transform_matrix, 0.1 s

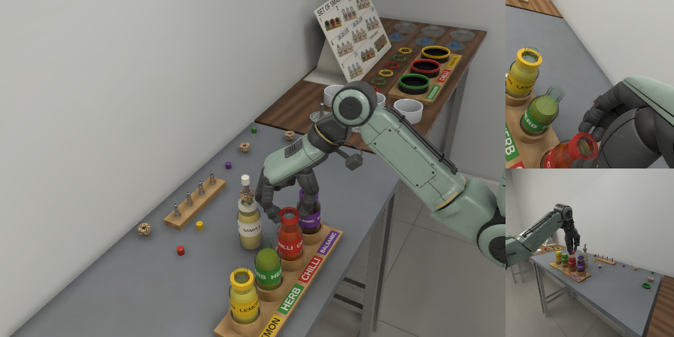R 436 130 160, 0 0 -100, 77 64 0, 34, tips 19 27 149, 31 80 151, 8 80 150, -13 51 67. Base. Camera -27 702 810, 56 -58 -59, -75 -66 -6
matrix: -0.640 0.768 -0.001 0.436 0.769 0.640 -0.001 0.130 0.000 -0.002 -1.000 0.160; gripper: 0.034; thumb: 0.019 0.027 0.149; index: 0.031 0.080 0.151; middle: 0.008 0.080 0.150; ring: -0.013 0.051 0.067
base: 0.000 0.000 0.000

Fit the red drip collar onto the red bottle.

matrix: -0.639 0.769 0.002 0.436 0.769 0.639 -0.001 0.130 -0.002 0.001 -1.000 0.151; gripper: 0.019; thumb: 0.020 0.041 0.146; index: 0.030 0.072 0.149; middle: 0.008 0.074 0.148; ring: -0.013 0.051 0.068
